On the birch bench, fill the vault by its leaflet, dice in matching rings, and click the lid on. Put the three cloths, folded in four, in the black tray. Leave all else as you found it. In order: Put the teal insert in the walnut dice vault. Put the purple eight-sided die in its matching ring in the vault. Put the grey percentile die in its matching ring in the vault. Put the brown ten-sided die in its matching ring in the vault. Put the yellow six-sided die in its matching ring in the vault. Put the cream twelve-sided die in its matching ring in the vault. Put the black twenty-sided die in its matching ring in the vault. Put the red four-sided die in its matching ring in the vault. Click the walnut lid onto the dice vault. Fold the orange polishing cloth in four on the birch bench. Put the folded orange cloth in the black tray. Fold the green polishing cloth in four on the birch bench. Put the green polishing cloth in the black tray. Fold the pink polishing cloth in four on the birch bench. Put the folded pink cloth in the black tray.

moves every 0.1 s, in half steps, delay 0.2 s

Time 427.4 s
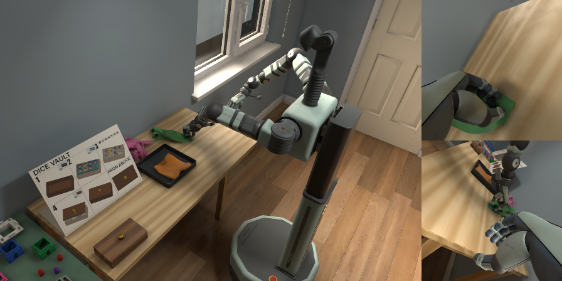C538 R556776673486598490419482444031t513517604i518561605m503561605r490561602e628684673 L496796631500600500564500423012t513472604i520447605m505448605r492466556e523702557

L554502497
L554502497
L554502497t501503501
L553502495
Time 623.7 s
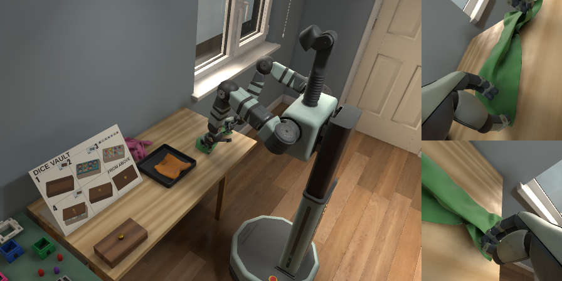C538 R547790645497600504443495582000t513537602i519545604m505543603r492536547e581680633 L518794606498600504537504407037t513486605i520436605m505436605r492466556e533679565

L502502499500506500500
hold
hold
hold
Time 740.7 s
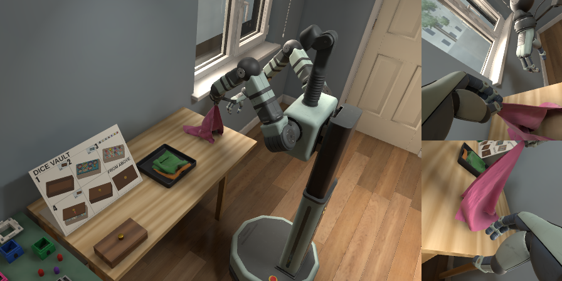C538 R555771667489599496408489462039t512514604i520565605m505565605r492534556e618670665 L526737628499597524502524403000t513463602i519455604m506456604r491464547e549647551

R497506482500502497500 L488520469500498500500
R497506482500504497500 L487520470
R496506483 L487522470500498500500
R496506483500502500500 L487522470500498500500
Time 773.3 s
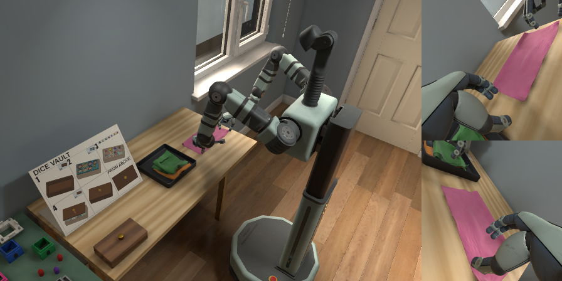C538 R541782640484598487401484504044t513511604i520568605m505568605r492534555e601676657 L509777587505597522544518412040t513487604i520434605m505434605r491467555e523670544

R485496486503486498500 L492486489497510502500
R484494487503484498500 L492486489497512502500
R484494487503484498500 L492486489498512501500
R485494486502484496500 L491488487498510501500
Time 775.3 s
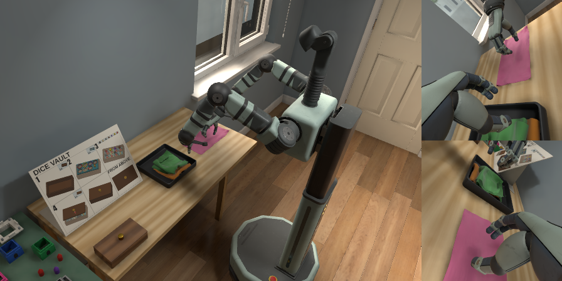C538 R519782624497600494414495449044t513511604i520568605m505568605r492534555e586681641 L495768575505599513505512401040t513487604i520434605m505434605r491467555e522666535

R479502483503484500500 L488492486500510503500
R479502483503484500500 L489492488500512503500
R479502483503486500500 L488492489498512501500
R479502483504486499500 L488492489498512501500
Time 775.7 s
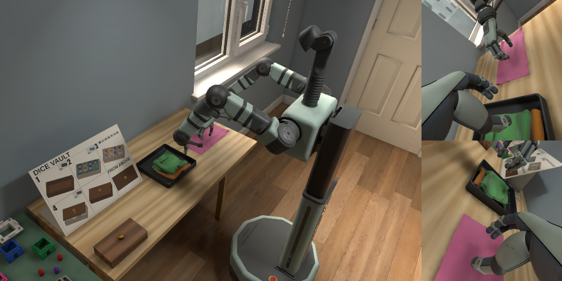C538 R514782620499600496421497439044t513511604i520568605m505568605r492534555e582684638 L491766572504599512496512401040t513487604i520434605m505434605r491467555e521668533

R479504483503484498500 L486492488500510503500
R480506485502484499500 L486494488498510504500
R480508485503486500500 L488494489497512502500
R480512485504486499500 L489492491498512501500
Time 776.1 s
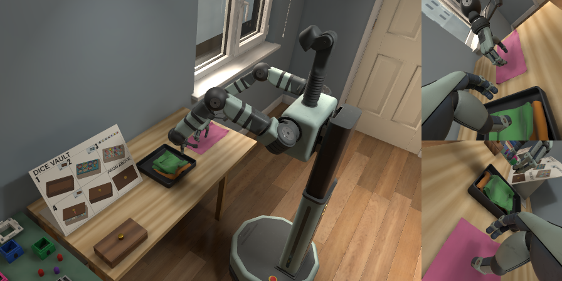C538 R509783616500600499428499431044t513511604i520568605m505568605r492534555e579689634 L488765569504599511488511401040t513487604i520434605m505434605r491467555e520669531

R481516487504486499500 L488492489500510503500
R482524485503486498500 L488492489500510503500
R484528487503488498500 L489492488500512503500
R489526491502492499500 L491494491498510501500
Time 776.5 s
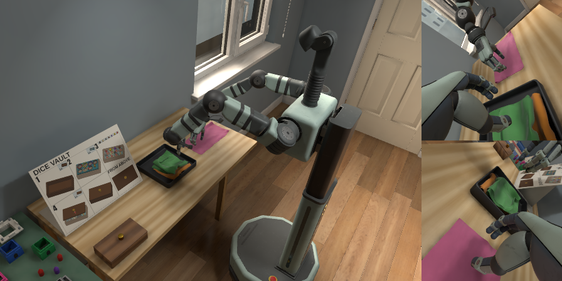C538 R504786613501600501436502423044t513511604i520568605m505568605r492534555e577698631 L484764567503600509480509403040t513487604i520434605m505434605r491467555e518671529

R492518496503494500500 L495496493
R498508497 L500496497500502500500
hold
R506498501
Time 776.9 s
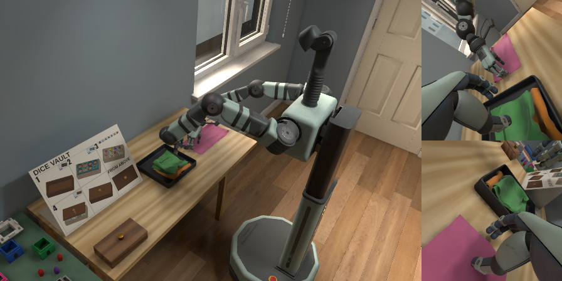C538 R500792611502600503441504419044t513511604i520568605m505568605r492534555e576710627 L482764565503600508474509404040t513487604i520434605m505434605r491467555e517673527

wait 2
R504498499
R506498498 L504498502
R509498499
R507496500
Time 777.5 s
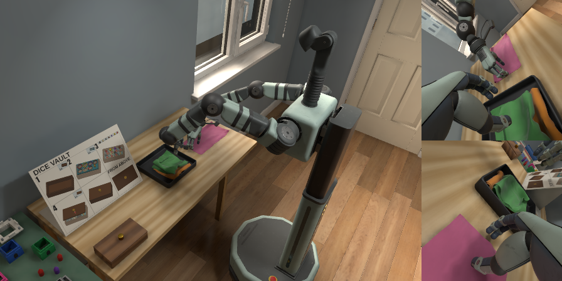C538 R500792611502600503441504420044t513511604i520568605m505568605r492534555e576710627 L482763565503600509474509404040t513487604i520434605m505434605r491467555e517673527

hold
hold
hold
R504502499
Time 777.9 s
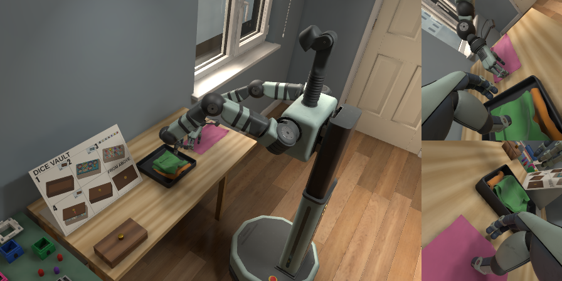C538 R501792611502600503441504420044t513511604i520568605m505568605r492534555e576710627 L482763565503600509474509404040t513487604i520434605m505434605r491467555e517673527

R502504499
R502508499499500498500
R502510499
R502510499
R503506498
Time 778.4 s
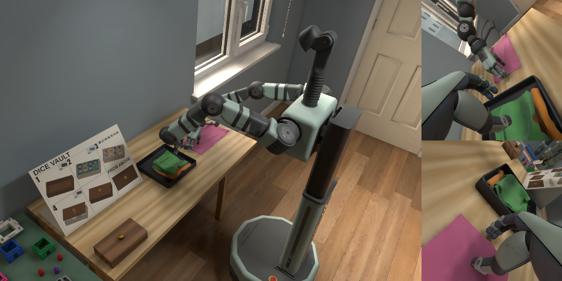C538 R500793611502600503441504420044t513511604i520568605m505568605r492534555e576712627 L482763565503600509474509404040t513487604i520434605m505434605r491467555e517673527

hold
hold
hold
R504498499
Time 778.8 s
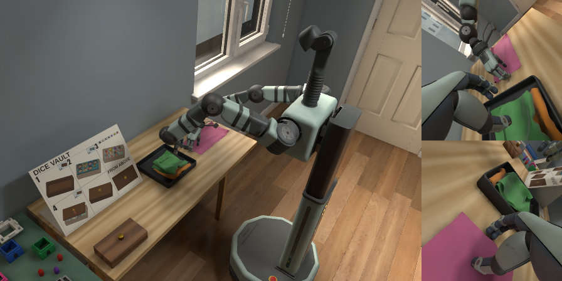C538 R500795610503600503441504420044t513511604i520568605m505568605r492534555e576716626 L482763565503600509474509404040t513487604i520434605m505434605r491467555e517673527

R504502499
R504504499
R506506501
hold
R508506501
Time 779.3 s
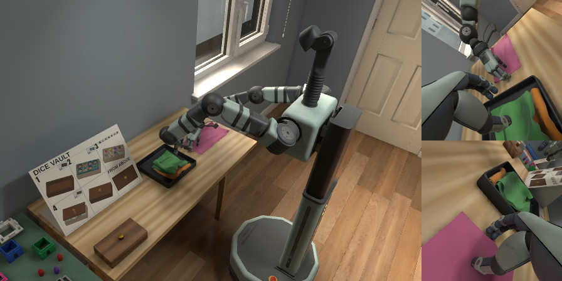C538 R500795610502600503441503419043t513511604i520568605m505567605r492534555e577717625 L482763565503600509474509404040t513487604i520434605m505434605r491467555e517673527

hold
hold
Rm500502501
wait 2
Rt500504500i500496500m500497501
R510506503t500508500i500493500m500494501
R512506506t500511500i500490500m500490500
R513504508t500511500i500489500m500488500 L504498502
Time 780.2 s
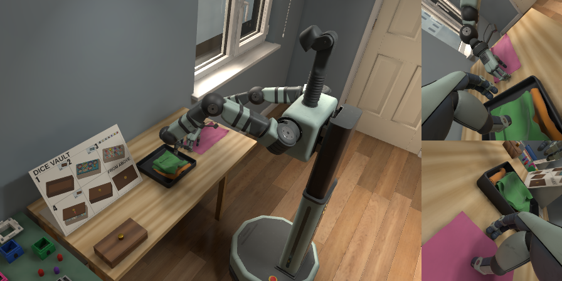C538 R500795610502600502441503419043t513511604i520567605m506567605r492534555e577718625 L482763565503600509474509404040t513487604i520434605m505434605r491467555e517673527

R513504508i500495500
R512504504t500506499i500498500m500498500
R511504502t501513496i499494498m499496498r500500497
R510504503t501517495i499491498m499494497
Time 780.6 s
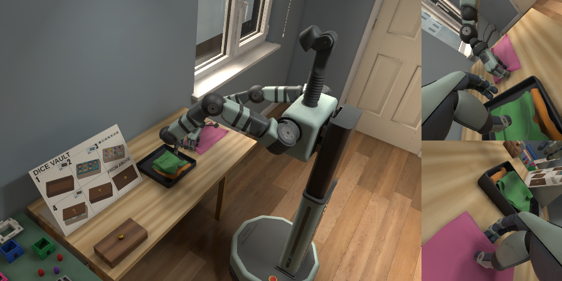C538 R500795612502600503441504420022t513521605i520556605m506556605r492534555e577716626 L482763565503600509474509404040t513487604i520434605m505434605r491467555e517673527

R511502505t501514496
R511502505m500496499r500500498
R512502506t501505499i500495499m500497500r500500498
R512504506t501506499m500496500r500500498
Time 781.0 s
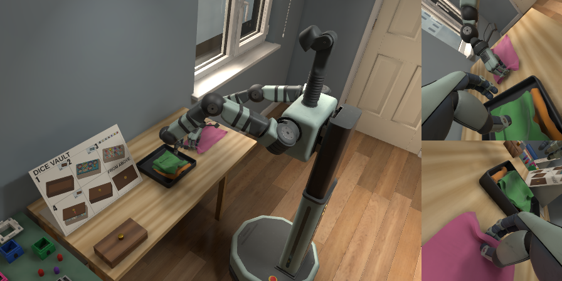C538 R501796612503600503441504420002t513535601i519550604m505551603r492534553e577715627 L482763565503600509474509404040t513487604i520434605m505434605r491467555e517673527

Rt501507498i499494499m500496499r500500498 L503498500
R510504503t500505498i499495499m500497499r500500498
Rt500502500i499496500m500498500r500500498
Rt500499501i500497500m500499501r500501498
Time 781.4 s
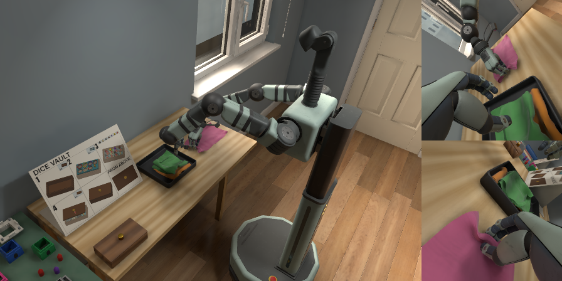C538 R502796613502600503441503419001t513535602i520549604m505549603r492534550e577715628 L482763565503600509474509404040t513487604i520434605m505434605r491467555e517673527

Rt500498501i500498500m500500501
Rr500501500
Rt500498501r500500502
Rr500500503
Rt500498501
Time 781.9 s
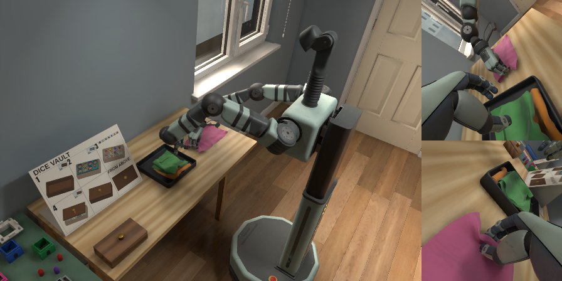C538 R502795613502600502441503419002t513534603i520549605m505549604r492535548e577714628 L482763565503600509474509404040t513487604i520434605m505434605r491467555e517673527

Rt500497501i500499500r500499502
R506498501500500500500t500499500i500498500r500499502
R506502501t501504499i499495499m500497499
R507504503t501511496i499493498m500494498r500501499
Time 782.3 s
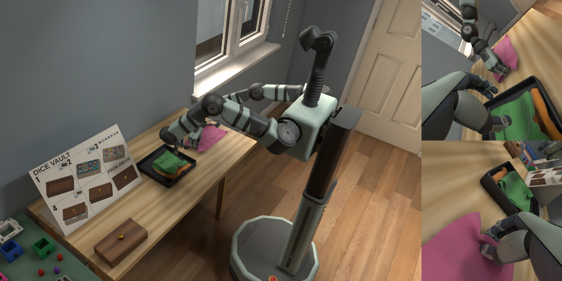C538 R502795613502600502441503419002t513533603i520549605m505549604r492534551e577714628 L482763565503600509474509404040t513487604i520434605m505434605r491467555e517673527

Rt501513495i499492497m500494497r500500498
Rm500494498r500500498
Rt502513495r500500498
Rr500500498
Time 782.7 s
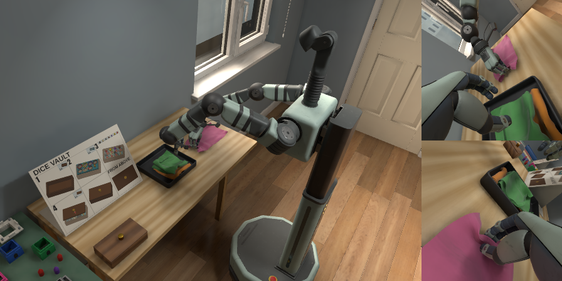C538 R502795613502600502441503419000t513534603i520547605m505547604r492534550e577714628 L482763565503600509474509404040t513487604i520434605m505434605r491467555e517673527

Ri498492497m499494497r500501498
hold
Rr500501499
hold
Rr500501499
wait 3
R507498503
R508492504
R509482506498500501500
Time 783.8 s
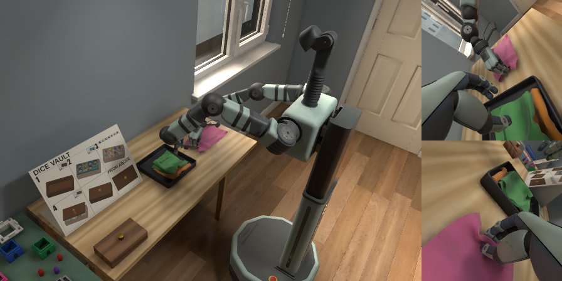C538 R502795613502600502441503419000t513534603i520547605m505546604r492536547e577714628 L482763565503600509474509404040t513487604i520434605m505434605r491467555e517673527

R511476505497500502500
R509472506497500502500
R511474505497500502500
R510476508497500502500
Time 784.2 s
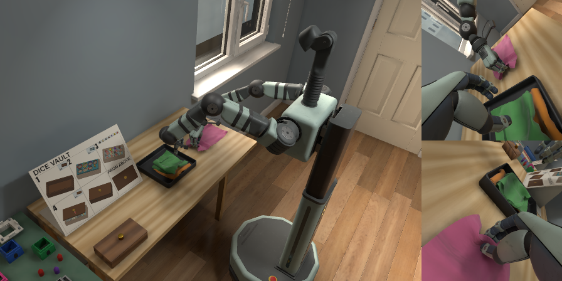C538 R503793614502600501441502419000t513535603i520547605m505546604r492536547e577710630 L482763565503600509474509404040t513487604i520434605m505434605r491467555e517673527

R511476509497500502500
R511476509497500502500
R511476509495500503500
R512478511
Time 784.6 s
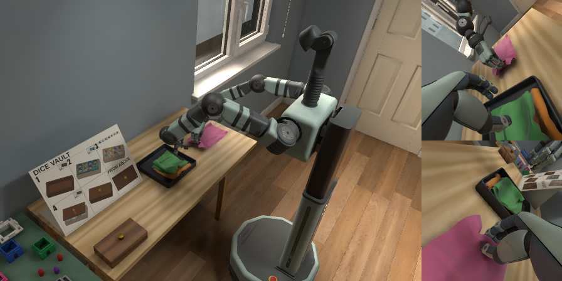C538 R504788616500600499441499420000t513535603i520547605m505546604r492536547e578704633 L482763565503600509474509404040t513487604i520434605m505434605r491467555e517673527

R512478511497500502500
R510482508
R507488507498500501500
hold
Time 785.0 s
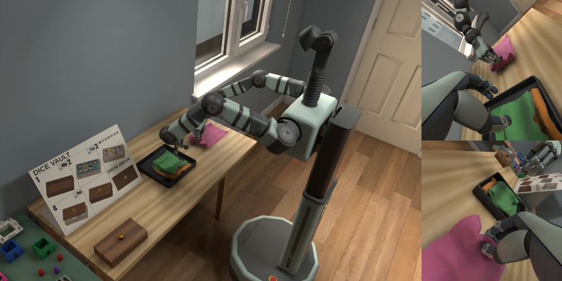C538 R506784618498600497441496420000t513535603i520547605m505546604r492536547e579699636 L482763565503600509474509404040t513487604i520434605m505434605r491467555e517673527

hold
hold
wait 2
R507492503500500503500
R510486508496500505500
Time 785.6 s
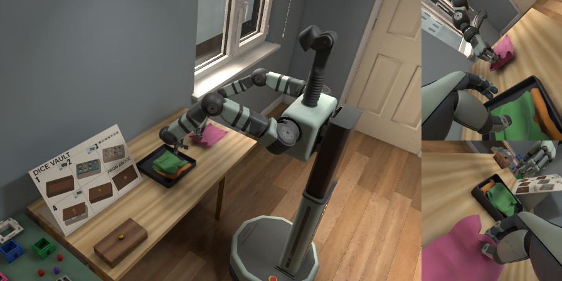C538 R506782619498600496441496420000t513535603i520547605m505546604r492536547e579698637 L482763565503600509474509404040t513487604i520434605m505434605r491467555e517673527

R514482512495500506500
R515480514492500506500
R514478517492500506500
R514478517492500506500
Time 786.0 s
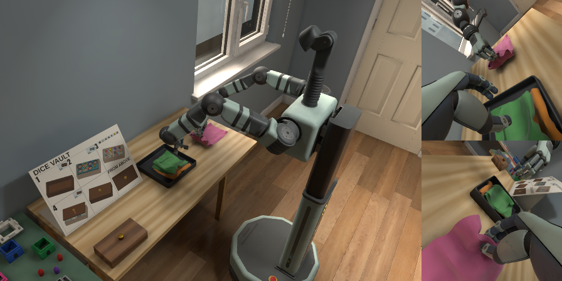C538 R508780621495600494441492420000t513535603i520547605m505546604r492536547e581696639 L482763565503600509474509404040t513487604i520434605m505434605r491467555e517673527

R516478516492500506500
R516478516493500507500
R515480514491500509500
R514484517492500506500
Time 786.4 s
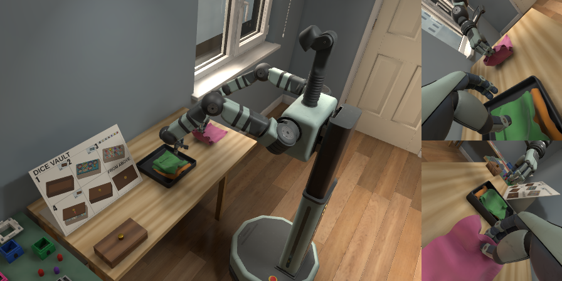C538 R510776624491599488441485421000t513535603i520547605m505546604r492536547e584693643 L482763565503600509474509404040t513487604i520434605m505434605r491467555e517673527

R514486517492500506500
R514488517492500506500
R514490517490500507500
R516492516492498506500
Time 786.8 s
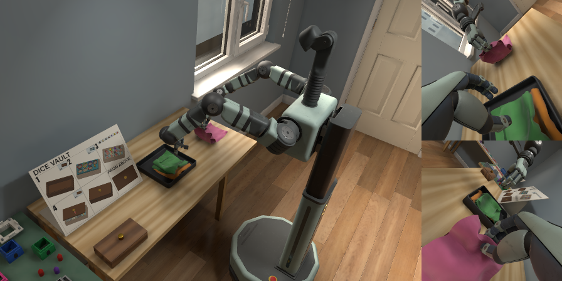C538 R512773627487598483442478421000t513535603i520547605m505546604r492536547e587692648 L482763565503600509474509404040t513487604i520434605m505434605r491467555e517673527

R516492516492500506500
R514492517492500506500
R514494517493500507500
R514496517493500507500
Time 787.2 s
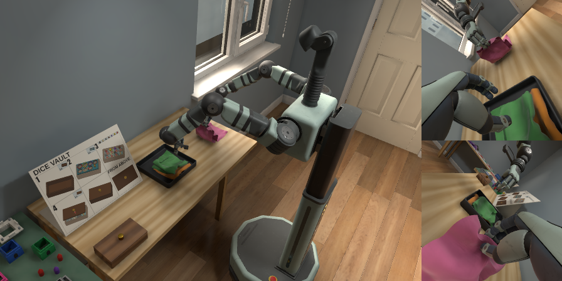C538 R515771631483596477443471423000t513535603i520547605m505546604r492536547e590694652 L482763565503600509474509404040t513487604i520434605m505434605r491467555e517673527

R516498516490500507500
R516500516490500507500
R514502517492500506500
R514504517492500506500
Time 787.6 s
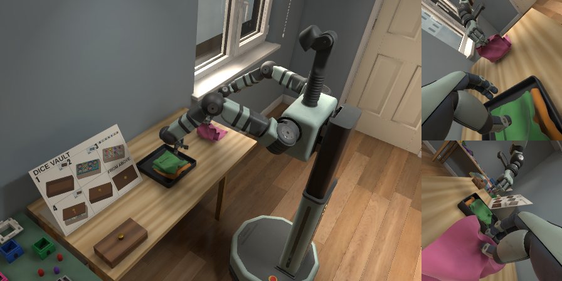C538 R517771634478593471445464425000t513535603i520547605m505546604r492536547e593697656 L482763565503600509474509404040t513487604i520434605m505434605r491467555e517673527

R514506517492500506500
R516508516492500506500
R516508516493500507500
R516508516493500507500
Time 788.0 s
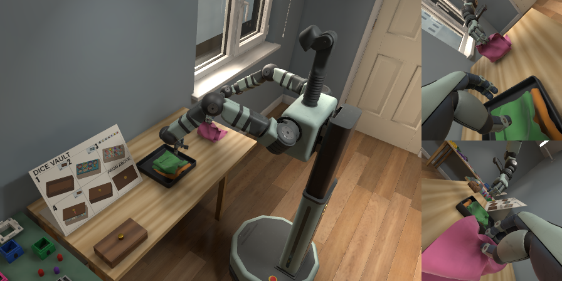C538 R519772638475590465447457427000t513535603i520547605m505546604r492536547e596702659 L482763565503600509474509404040t513487604i520434605m505434605r491467555e517673527

R512506514493500505500
R510506510495500503500
hold
hold
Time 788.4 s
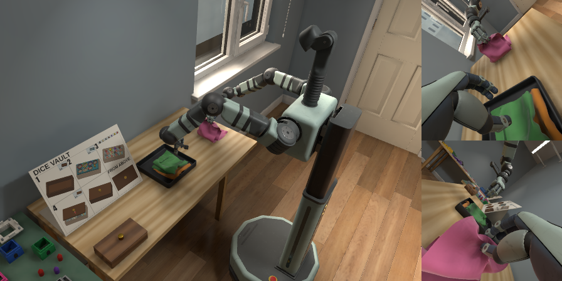C538 R522774641471587461449451430000t513535603i520547605m505546604r492536547e599709661 L482763565503600509474509404040t513487604i520434605m505434605r491467555e517673527

hold
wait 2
R502498496
hold
hold
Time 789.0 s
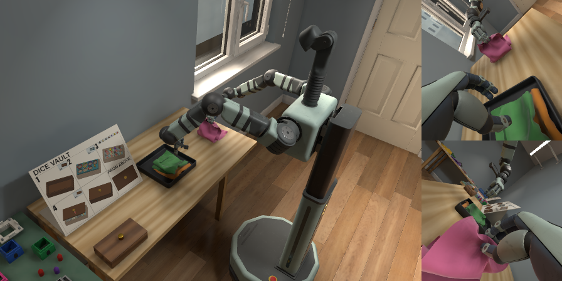C538 R522774641470586460449450430000t513535603i520547605m505546604r492536547e600711661 L482763565503600509474509404040t513487604i520434605m505434605r491467555e517673527

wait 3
R507500503498500501500
R509504506497500502500
R512510511495500503500
R512512514495502503500
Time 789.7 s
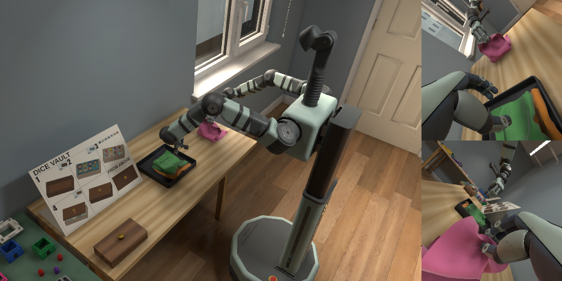C538 R522774641470586459449449430000t513535603i520547605m505546604r492536547e600711661 L482763565503600509474509404040t513487604i520434605m505434605r491467555e517673527

R514514512493500505500
R514514512495500506500
R515516514495500506500
R513512515493500505500
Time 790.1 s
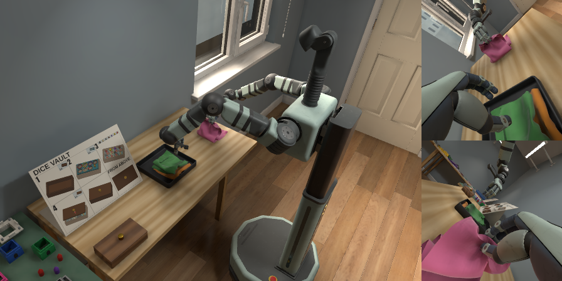C538 R524777644468584456451445432000t513535603i520547605m505546604r492536547e602718662 L482763565503600509474509404040t513487604i520434605m505434605r491467555e517673527

R515514514493500505500
R515514514495500506500
R514514512496502505500
R514514512495502503500
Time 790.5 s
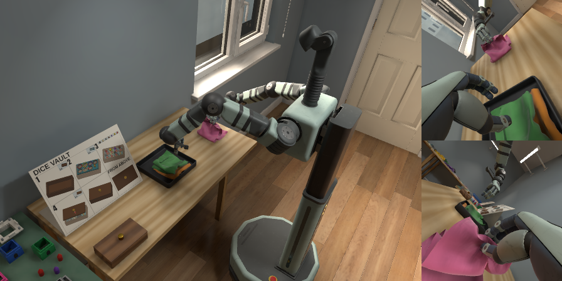C538 R526780647465580452453440435000t513535603i520547605m505546604r492536547e605729660 L482763565503600509474509404040t513487604i520434605m505434605r491467555e517673527

R514512512493500505500
R515514514493500505500
R515514514495500506500
R514514512495500506500
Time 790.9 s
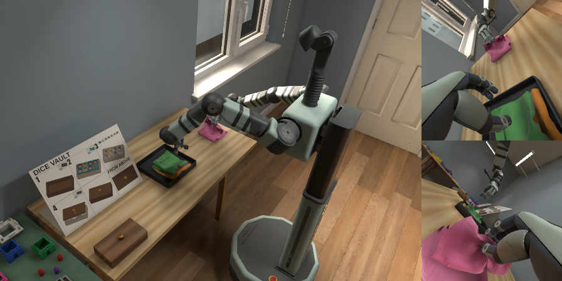C538 R528784650462577449454436438000t513535603i520547605m505546604r492536547e607736658 L482763565503600509474509404040t513487604i520434605m505434605r491467555e517673527

R514514512495500503500
R514512512495500503500
R512510511495500503500
R509506506
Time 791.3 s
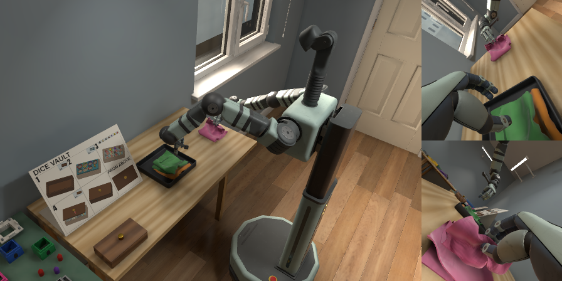C538 R531787653460573445456432441000t513535603i520547605m505546604r492536547e608740654 L482763565503600509474509404040t513487604i520434605m505434605r491467555e517673527

hold
R504496499501500502500
hold
R503496498500500500500
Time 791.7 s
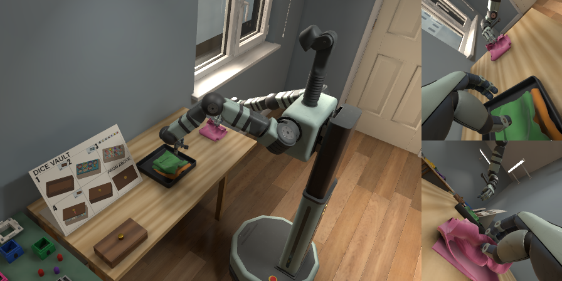C538 R532789655458571443457430443000t513535603i520547605m505546604r492536547e606742652 L482763565503600509474509404040t513487604i520434605m505434605r491467555e517673527

hold
hold
hold
hold
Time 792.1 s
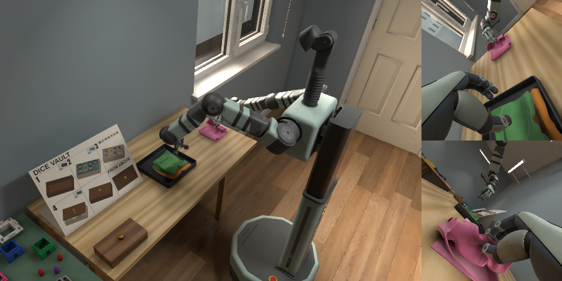C538 R532789655458571443458430443000t513535603i520547605m505546604r492536547e606742652 L482763565503600509474509404040t513487604i520434605m505434605r491467555e517673527

R507496495
hold
hold
hold
hold
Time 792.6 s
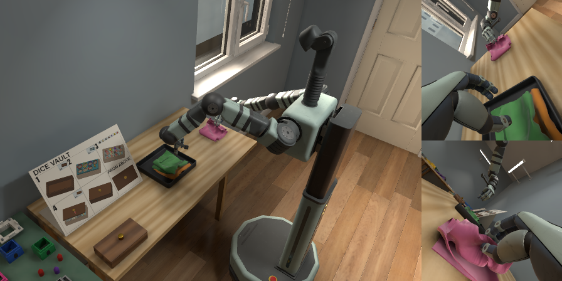C538 R532789655458571443458430443000t513535603i520547605m505546604r492536547e607742653 L482763565503600509474509404040t513487604i520434605m505434605r491467555e517673527

Rt501510496i499493497m500496498r500500501
R503496498502500499500t500499499i500501499m501503500r500498504
R505496497503500498500t500487501i500510500m501511501r500498506
R505496497505500497500t500483502i500513501m500513501
R506496498505500497500t500485502i500511501m500511501r500499505
R503496498505500497500t500492501m500505500
R503496498505500497500
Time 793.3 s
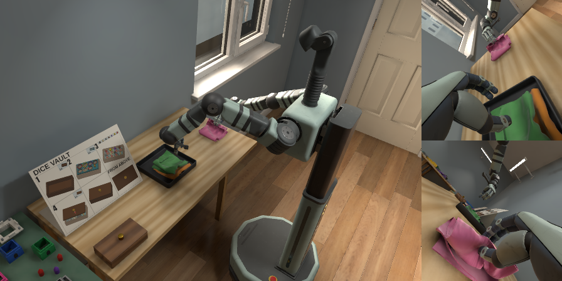C538 R532789655459573445457432441016t513526604i520555605m505555605r492534552e607741653 L482763565503600509474509404040t513487604i520434605m505434605r491467555e517673527

R503496498505500497500
R504498499505500497500
R506498498505500497500t500501500
hold
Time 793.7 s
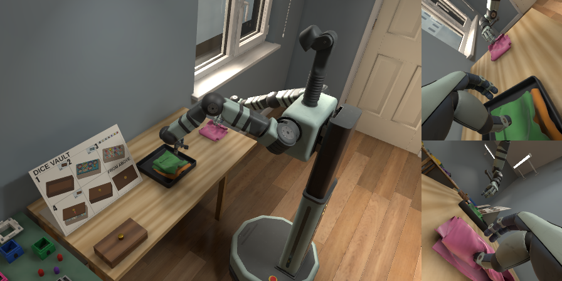C538 R532789656462576448455435439029t513518605i520560606m505560605r492534555e608740655 L482763565503600509474509404040t513487604i520434605m505434605r491467555e517673527

R503496498503500498500
Re493502493
hold
hold
